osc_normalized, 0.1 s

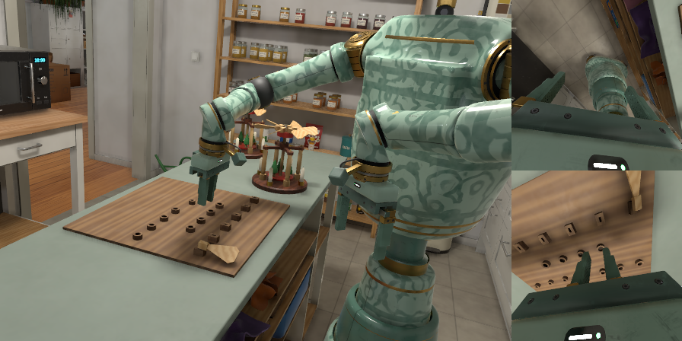R 484 -199 106, 5 -7 -100, 75 66 -1, 23. L 298 163 160, -1 0 -100, 0 -100 0, 110. Base. Camera 794 739 504, -40 -86 -30, -91 39 10

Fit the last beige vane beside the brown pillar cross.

[0.038, 0.132, -0.041, -0.003, -0.002, 0.028, 0.58, 0.000, 0.000, 0.000, 0.000, 0.000, 0.000, -1.00, 0.000, 0.000, 0.000]
